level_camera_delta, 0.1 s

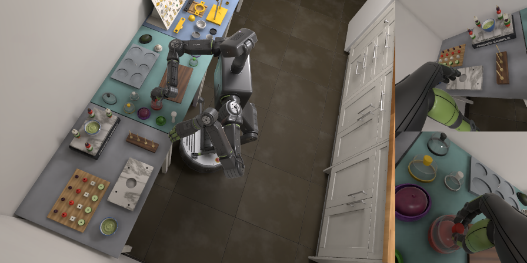R -83 1525 902, 0 100 0, -81 0 59, 13, tips 15 33 124, 24 61 125, 6 61 125, -10 43 56, -22 42 51. L 73 1206 531, 0 100 1, 98 0 17, 96, tips 15 12 123, 21 -106 124, 4 -106 125, -13 -107 122, -28 -104 102. Base. Camera 1593, 11 91 41, 99 -12 0

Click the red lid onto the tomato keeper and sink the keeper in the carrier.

R501513501500500499487t502520493i498490496m500490496r500500500l500500500 L500500500 B500500500
